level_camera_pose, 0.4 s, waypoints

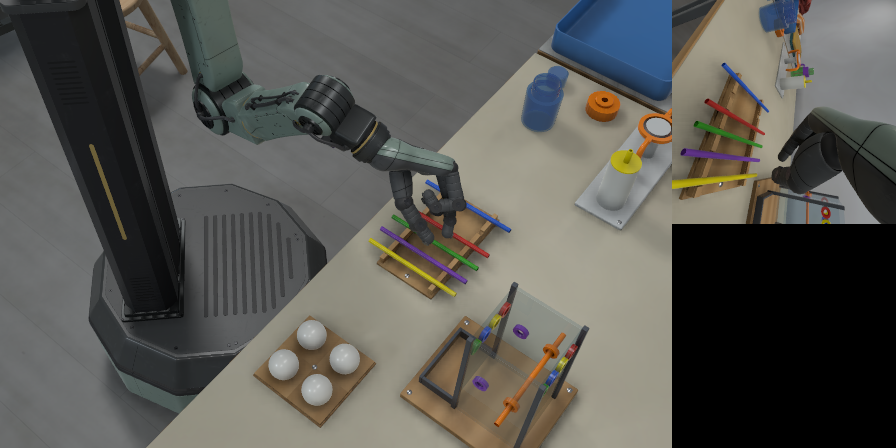R 147 1040 761, 25 71 -66, 95 -4 32, 3, tips 19 40 149, 21 72 151, 8 52 90, -13 48 79. Base. Camera 1903, -1 80 60, 100 1 0
R537760440525571434595496532003t500500500i500500500m500500500r500500500 B500500500

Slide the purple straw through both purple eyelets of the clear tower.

R517765456552571453572493569004t500499500i499500500m500500499
